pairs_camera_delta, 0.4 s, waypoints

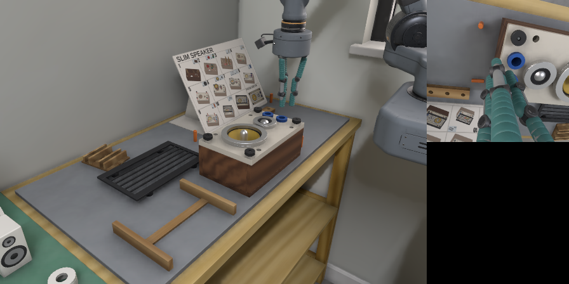R 211 -120 998, 0 88 47, 25 45 -86, 20. Base. Camera 524, 0 -89 -47

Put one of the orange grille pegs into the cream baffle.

position x=+60 y=+49 z=+30 rotation rx=+0.0 ry=+19.5 rz=+10.1 grip=+5 | base forward=+0 left=+0 turn_left=+0.0
